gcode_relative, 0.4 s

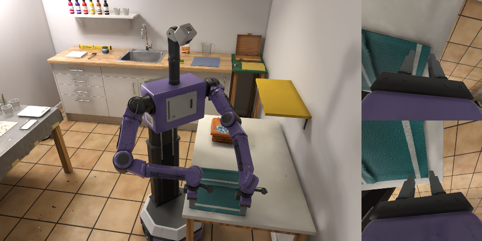R 439 -131 41, -5 4 -100, 75 -66 -7, 38. L 610 61 41, -5 5 -100, 75 -65 -7, 37. Base. Camera 1148 -656 1094, -72 46 -53, 54 84 0

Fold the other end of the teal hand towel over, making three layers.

T1 G91 G1 X-0.4 Y-0.4 Z-11.3
T2 G91 G1 X0.1 Y0.3 Z-12.1
